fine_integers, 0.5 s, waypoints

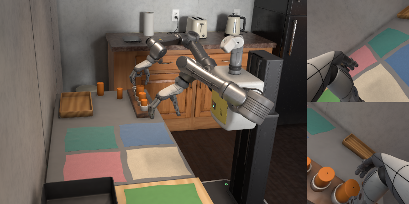R 482 -392 144, 3 -4 -100, 100 -4 3, 57, tips 13 14 134, 25 88 136, 7 88 135, -11 43 71. L 493 259 224, 0 0 -100, -100 0 0, 104, tips 9 10 133, 25 -112 135, 7 -113 135, -11 -113 131. Base. Camera 862 1627 853, -21 -90 -38, -98 22 3
48212,-39214,14399,22329,21375,-93,5731,1264,1439,13401,2539,8761,13555,656,8818,13535,-1072,4301,7117,49253,25939,22352,-22212,22212,-19,10370,877,991,13309,2491,-11246,13485,650,-11256,13531,-1137,-11318,13131,0,0,0

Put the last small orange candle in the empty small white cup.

52363,-43409,17260,23065,20851,-68,5691,1257,1494,13402,2541,8716,13554,657,8782,13534,-1071,4301,7127,49286,25916,22347,-22213,22214,-23,10370,877,991,13309,2492,-11246,13485,650,-11256,13531,-1137,-11318,13131,-4,0,-4
